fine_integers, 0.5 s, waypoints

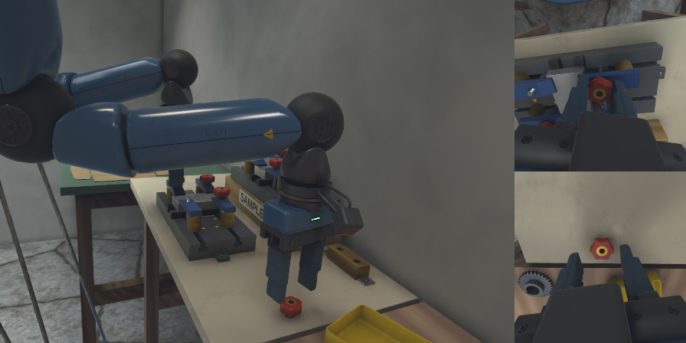R 408 -330 763, 0 0 -100, 98 19 0, 48. L 344 42 808, 0 0 -100, 32 95 0, 29. Base. Camera 141 -702 1046, 45 85 -27, 89 -45 8
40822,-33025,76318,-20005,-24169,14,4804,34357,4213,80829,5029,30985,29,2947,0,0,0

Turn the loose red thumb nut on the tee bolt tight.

40822,-33031,76317,-20017,-24148,2,4804,34336,4161,80763,-6179,30786,40,3947,17,4,0
